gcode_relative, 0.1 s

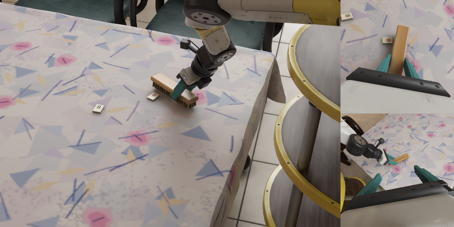R 458 -405 769, 52 52 -68, 70 -72 -2, 110. L 590 -235 555, 44 -28 -85, -55 -84 0, 43. Camera 276 1169 1532, 19 -78 -59, -97 -26 3

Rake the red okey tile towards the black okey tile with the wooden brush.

T2 G91 G1 X3.9 Y5.8 Z-0.6 A0.0 B0.0 C0.0 S33.4
